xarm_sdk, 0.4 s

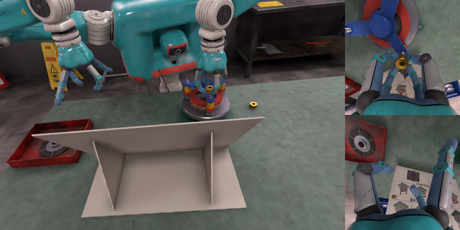R 326 -340 224, 0 0 -100, 75 66 0, 53, tips 0 -33 113, 92 0 112, 0 33 114, -96 0 108. L 417 7 168, -1 1 -100, 12 99 1, 22, tips 0 18 123, 20 0 123, 0 -18 123, -16 0 123. Base. Camera 854 -246 490, -74 21 -64, 34 94 -9
right.set_servo_cartesian([326.2, -339.7, 224.1, -179.9, -0.2, 131.5])
right.set_gripper_position(357)
right.move_thumb(0.0, -33.4, 113.5)
right.move_index(91.8, 0.0, 112.4)
right.move_middle(0.0, 33.0, 113.5)
right.move_ring(-96.4, 0.0, 108.4)
left.set_servo_cartesian([416.7, 7.1, 167.8, 179.6, -0.3, 173.3])
left.set_gripper_position(150)
left.move_thumb(0.0, 17.9, 123.0)
left.move_index(19.8, 0.0, 123.1)
left.move_middle(0.0, -17.7, 122.7)
left.move_ring(-16.1, 0.0, 122.8)
base.move(0.0, 0.0, 0.0)

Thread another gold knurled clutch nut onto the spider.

right.set_servo_cartesian([326.1, -339.6, 224.2, -179.9, -0.2, 131.5])
right.move_thumb(0.0, -33.5, 113.5)
right.move_index(95.1, 0.0, 109.2)
right.move_middle(0.0, 33.7, 113.4)
right.move_ring(-95.7, 0.0, 108.6)
left.set_servo_cartesian([417.2, 8.3, 164.3, 179.7, -0.3, 173.7])
left.set_gripper_position(52)
left.move_thumb(0.0, 7.1, 118.1)
left.move_index(3.8, 1.0, 115.1)
left.move_middle(2.0, -3.7, 115.7)
left.move_ring(-2.1, 1.0, 115.8)
